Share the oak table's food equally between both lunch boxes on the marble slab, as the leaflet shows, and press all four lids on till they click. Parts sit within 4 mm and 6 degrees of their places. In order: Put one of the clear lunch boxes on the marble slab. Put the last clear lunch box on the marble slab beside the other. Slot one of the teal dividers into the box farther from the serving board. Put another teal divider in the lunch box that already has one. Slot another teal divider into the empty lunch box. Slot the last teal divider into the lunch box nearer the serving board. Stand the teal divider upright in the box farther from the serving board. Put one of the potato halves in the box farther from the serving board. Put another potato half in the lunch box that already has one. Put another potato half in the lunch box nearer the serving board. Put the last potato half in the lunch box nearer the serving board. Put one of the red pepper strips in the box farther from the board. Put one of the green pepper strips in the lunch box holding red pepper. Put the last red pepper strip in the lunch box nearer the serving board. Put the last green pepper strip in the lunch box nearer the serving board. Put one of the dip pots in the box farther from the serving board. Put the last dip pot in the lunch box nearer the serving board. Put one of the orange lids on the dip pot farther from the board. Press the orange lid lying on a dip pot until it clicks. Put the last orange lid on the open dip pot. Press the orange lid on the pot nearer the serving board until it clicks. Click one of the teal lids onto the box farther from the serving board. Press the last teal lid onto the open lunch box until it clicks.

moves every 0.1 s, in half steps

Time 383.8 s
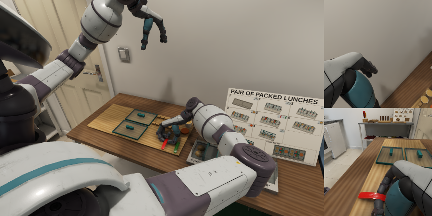C535 R496677423476585453412501548004t525540633i527574635m509554593e555614331 L489557471500600500433500426119t522514652i530370654m506370654e383576462

Rt500503499i501497499
Rt500503500m500500496
Ri500498500m500500496
Rm500500496
Ri500498499m500500497
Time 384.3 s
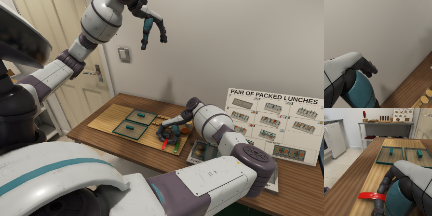C535 R496677423476585453412502548002t525541632i527573635m509554586e555614331 L489557471500600500433500426119t522514652i530370654m506370654e383576462

R500500500m500501497
R500488500
R500472500e508482498
R500462500i500498500e511478498
R500464500m500500501e509482499
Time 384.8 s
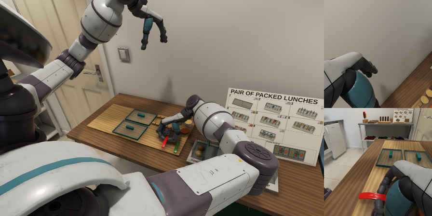C535 R496672423476585453412501548003t525540633i527573635m509555584e557611330 L490557471500600500433500426119t522514652i530370654m506370654e383576462

R499482498e504492500
hold
hold
R500500500
R500494500
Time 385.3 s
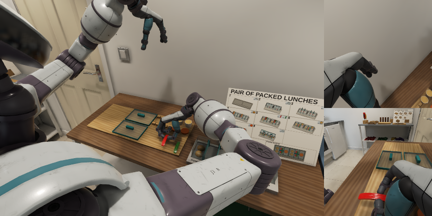C535 R496670422475585453412501548003t525541633i527573636m509554584e557610330 L490558471500600500433500426119t522514652i530370654m506370654e383576462

R502468499
R502442496502500499500
R513426490510500497500e528460476
R524428481516500492500e537456461
R537436473523502488500e544460441
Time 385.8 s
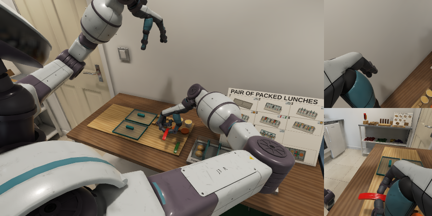C535 R498658421477587457412501548003t525541633i527573636m509554584e563602325 L489557471500600500433500426119t522514652i530370654m506370654e383576462

R545450466527502486500e545468427
R549464466531502486500e542472419
R549474466531500486500
R550484463531500486500
R549488466530502484500
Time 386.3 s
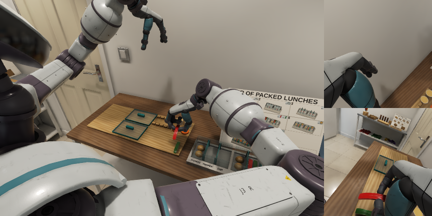C535 R512647413491598485413500549003t525541633i527573636m509554584e573596304 L489557471500600500433500426119t522514652i530370654m506370654e383576462

R549490466532502483500
R548492464532500483500e522490408
R550492463533500485500e516490406
R551492465533500485500
R551492465532500483500
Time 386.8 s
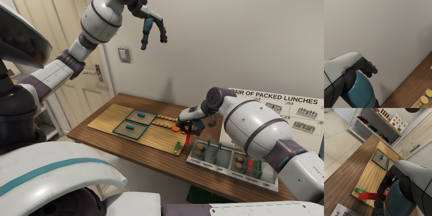C535 R526645405506599515413498550003t525541633i527573636m509554584e578594280 L489557471500600500433500426119t522514652i530370654m506370654e383576462

R548496464530500484500
R548496464532500483500
R551496465532500483500
R551504465532500483500e490494406
R548514467530500484500
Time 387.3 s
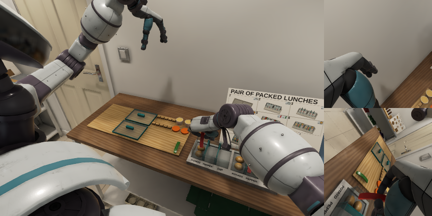C535 R540644397520589542413497549003t524541633i527573636m509554584e577593255 L489557471500600500433500426119t522514652i530370654m506370654e383576462

R536534474523498488500
R523548484516498492500
R510536494i501497499
hold
Rm500500501
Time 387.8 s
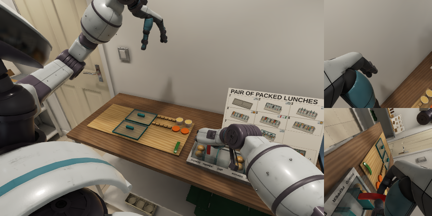C535 R546651394525581553412496548003t524540633i527573636m509554584e575596244 L490557471500600500433500426119t522514652i530370654m506370654e383576462

hold
R500500500
hold
R503510501501500502500
R503524501504500507500
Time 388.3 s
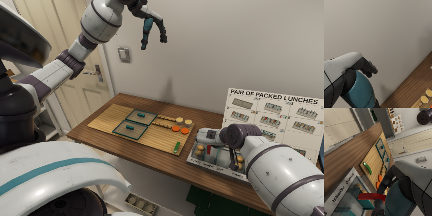C535 R546652394525581553412495548003t524540633i527573636m509554585e575596244 L489557471500600500433500426119t522514652i530370654m506370654e383576462

R503538501503500510500
R503546501
R500544500
R500534500e499506503
R499518498t500501500i500499499
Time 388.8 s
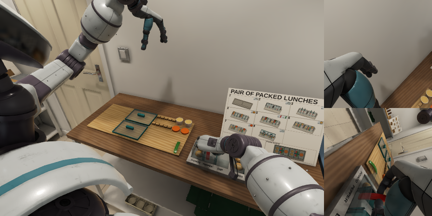C535 R546662394521581554413491548003t524540633i527573636m509554585e573600244 L490557471500600500433500426119t522514652i530370654m506370654e383576462

R500506500t499500500i500499500
Rt500499500i500501500
R500500500
Rt501499500i500502500
Rt500498500
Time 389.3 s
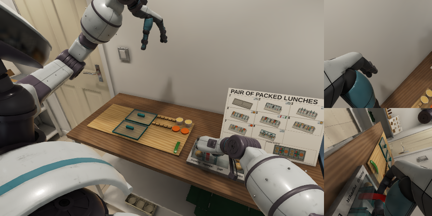C535 R546663394521581554413491548005t524539633i527574636m509554585e573600244 L489557471500600500433500426119t522514652i530370654m506370654e383576462

Rt500495500i499505500
Rt500496500
Rt500498500i499504499m500500504
Rt500501500m500500505
R500492500m500500506
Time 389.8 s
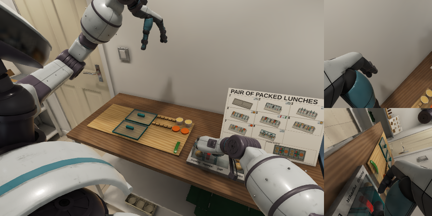C535 R546663394521581554413491548011t524535633i526579635m509554588e573600244 L489557471500600500433500426119t522514652i530370654m506370654e383576462

R500478500
R500466500
R500464500m499500501
R500474500
R500488500
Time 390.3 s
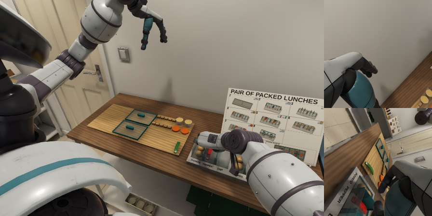C535 R546656394521581554413491548010t524536633i526580635m508554592e574598244 L489557471500600500433500426119t522514652i530370654m506370654e383576462

Rm500500501
hold
hold
R484478512485498507500
R467460527470498516500
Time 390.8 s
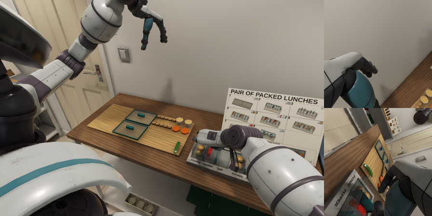C535 R543653395518585549412491548010t524536633i526580635m508554593e575597246 L490557470500600500433500426119t522514652i530370654m506370654e383576462

R453464542455496522500e521486613
R444486550445496526500e518490643
R438494556441494526500e510492660
R436498552438492525500
R438498551437492524500
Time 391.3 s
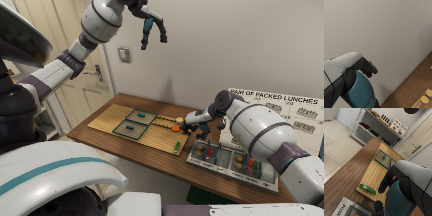C535 R528650406496600502412495546010t524536633i526580635m508554593e578595281 L490557471500600500433500426119t522514652i530370654m506370654e383576462

R438508551437492524500
R438524551439492523500e457512661
R441542549444492520500e447520648
R453560538455492515500e446530616
R466572525468494510500e451538581
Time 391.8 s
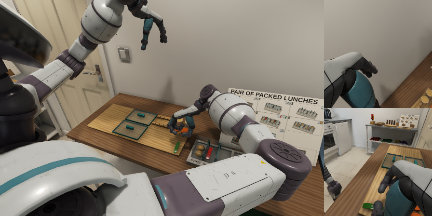C535 R513658415481589458409500541010t524536633i526580635m508554593e566600320 L489558471500600500433500426119t522514652i530370654m506370654e383576462

R484572512484498505500e466536544
R495564503e481528519
R501542497
R500514500
hold
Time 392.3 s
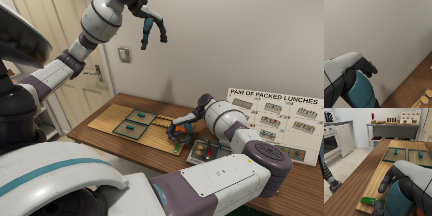C535 R511670416479585451409501541010t524536633i526580635m508554593e561606326 L490557471500600500433500426119t522514652i530370654m506370654e383576462

hold
hold
hold
R500514500
R500528500
R500534500
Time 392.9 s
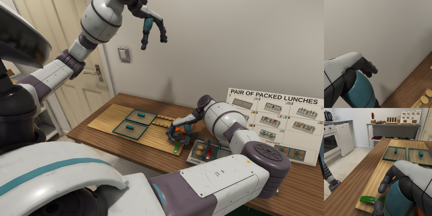C535 R511673416479585452409501541010t524536633i526580635m508554593e560608326 L489557471500600500433500426119t522514652i530370654m506370654e383576462

R501530502499500498500
R500518500
hold
hold
R500502500t499501500i500499500
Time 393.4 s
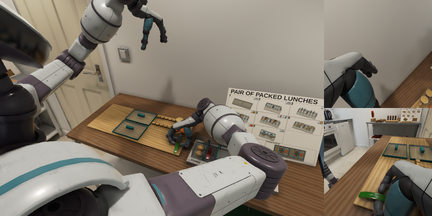C535 R511677416480585451409501541010t525537633i526580635m508554593e559610327 L489557471500600500433500426119t522514652i530370654m506370654e383576462

Rt499504500i500495500
hold
Ri501495500
Rt500502500i501495500
Rt500502500i501495500
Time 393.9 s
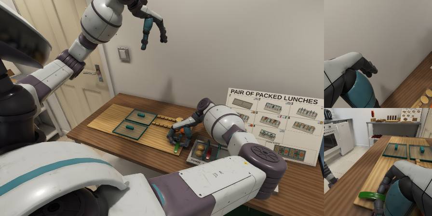C535 R511677416480585451409502541003t525540633i527574635m508554593e559610327 L490557471500600500433500426119t522514652i530370654m506370654e383576462

Rt500498500i500500499
Rt500500499i500499499m500500497
Rm500499496
Rt500503500i500497500
Rt500502500i500498500m500500496
hold
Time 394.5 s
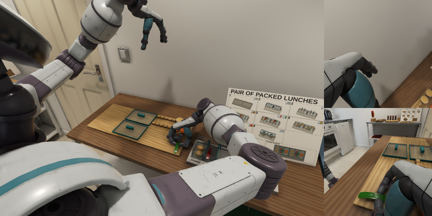C535 R511677416480585451409501541003t525540632i527573635m508554589e559610327 L489557471500600500433500426119t522514652i530370654m506370654e383576462

Rm500500497
R500500500m500500498
R500486500
R500472500i500498499m500501499
R500464500t500502500
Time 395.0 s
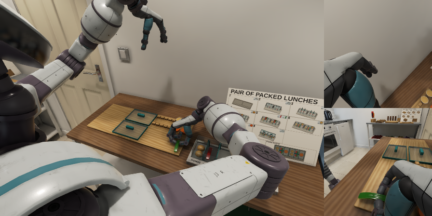C535 R511674416480585451409501540003t525540633i527573635m508554585e560609327 L490557471500600500433500426119t522514652i530370654m506370654e383576462

R500466500e508480498
R502478499e506484499
hold
hold
hold
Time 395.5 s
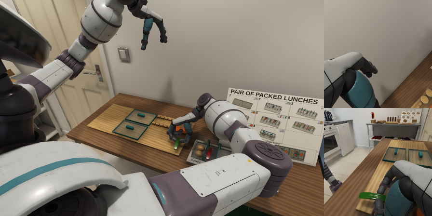C535 R511670416480585451409501541003t525540633i527573635m508555585e561606326 L489558471500600500433500426119t522514652i530370654m506370654e383576462

hold
hold
R499470498
R502442496503500501500
R512424493510502497500e529460471
R520430483516502492500e536458455
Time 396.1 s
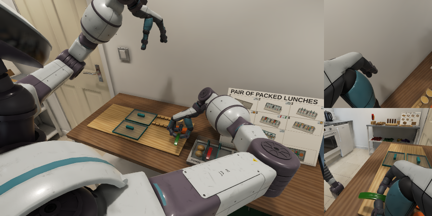C535 R512660415480587454409501541003t525540633i527573635m508555585e564602323 L489557471500600500433500426119t522514652i530370654m506370654e383576462

R531438474524504490500e542462433
R538450470531504489500e539470418
R540464469532504488500e536478413
R538472470532504488500e532484413
R538482470531506489500e526490412
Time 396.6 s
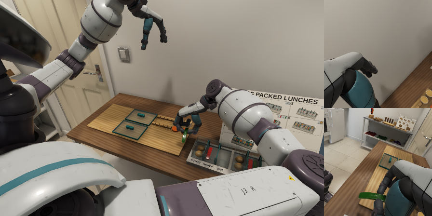C535 R522649409490597479410500544003t525540633i527573635m508555585e574594303 L490558471500600500433500426119t522514652i530370654m506370654e383576462

R541484471532504488500e523490409
R540488469532504488500
R537492468532504488500
R537492468531504486500
R538494470531504486500
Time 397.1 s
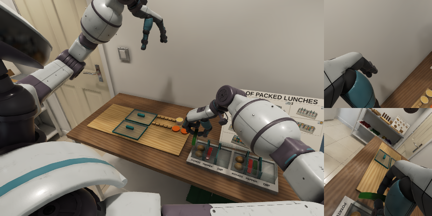C535 R532646403502600508412498547003t525540633i527573635m508555585e578592279 L489557471500600500433500426119t522514652i530370654m506370654e383576462

R538494470533502485500
R537496468533502485500e498494408
R537494468531504486500
R538496470531504486500
R538506470532502483500
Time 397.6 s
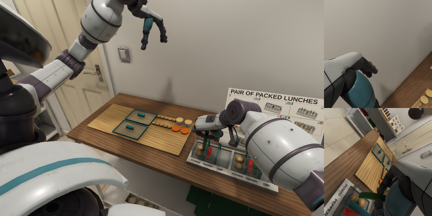C535 R543644396516592536413495549003t525540633i527573635m508555585e578592256 L489557471500600500433500426119t522514652i530370654m506370654e383576462

R536516471530502484500
R529532478523502488500
R520546486516502492500
R508534493
R503514498
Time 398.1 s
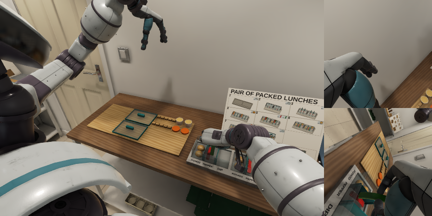C535 R550651391524582552413494550003t525540633i527573635m508555585e574595242 L490557471500600500433500426119t522514652i530370654m506370654e383576462

hold
hold
hold
hold
R500520500501500497500
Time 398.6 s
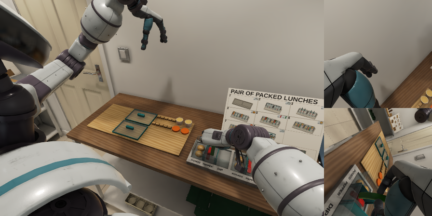C535 R550651392525582552413495550003t525540633i527573635m508555585e574594242 L489557471500600500433500426119t522514652i530370654m506370654e383576462

R498540501500498496500
R497550499e499510505
R500542500501498497500
R502532499
R499524498
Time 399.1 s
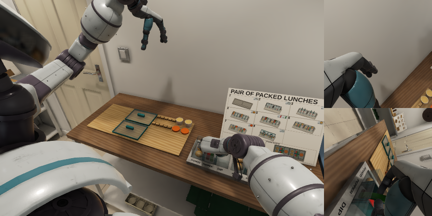C535 R550662392526581552412497548003t525540633i527573635m508555585e574597243 L490558471500600500433500426119t522514652i530370654m506370654e383576462

R500512500t500501500i500499500
R500504500t500499500i500501500
hold
Rt500498500i500501500
Ri500501500
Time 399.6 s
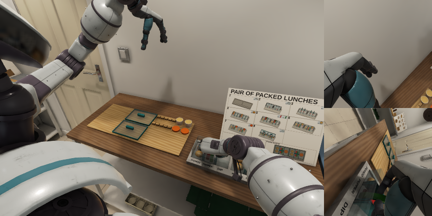C535 R550663392526581552412497548005t524538633i527574636m508555585e574598243 L489557471500600500433500426119t522514652i530370654m506370654e383576462

Rt500496500i499503500
Rt500496500i499504500
Rt500497500i499505500m500500502
Rt500499500
R500498500
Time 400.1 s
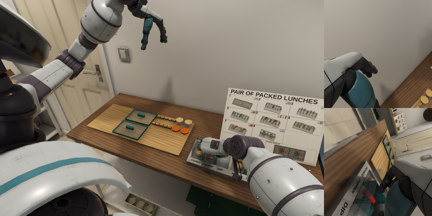C535 R550663392526581552412497548012t524535633i526580636m508555587e574598243 L489557471500600500433500426119t522514652i530370654m506370654e383576462

R500484500
R500468500t500501500m500500502
R500460500m500500504
R500464500t500502500m500500504
R500478500t500501500m500500504
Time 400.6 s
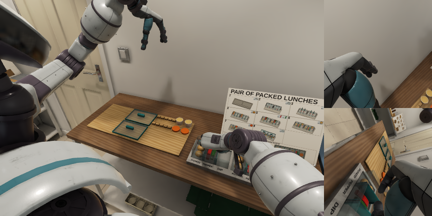C535 R550655392526581552412497548010t524536633i526580636m508555591e574596242 L489557471500600500433500426119t522514652i530370654m506370654e383576462

hold
hold
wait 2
Rt500497505i499505506
Rt500483516i497520517
Rt500466520i496538518
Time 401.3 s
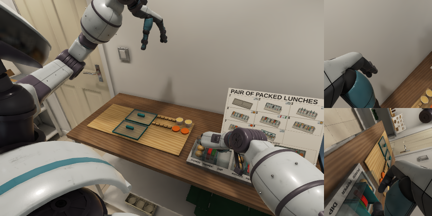C535 R550655392526581552412497548018t524532639i524587644m508555592e574595242 L489557471500600500433500426119t522514652i530370654m506370654e383576462

Rt501457514i497538511
Rt499466504i499529500
Rt497482498
Rt497493498
hold
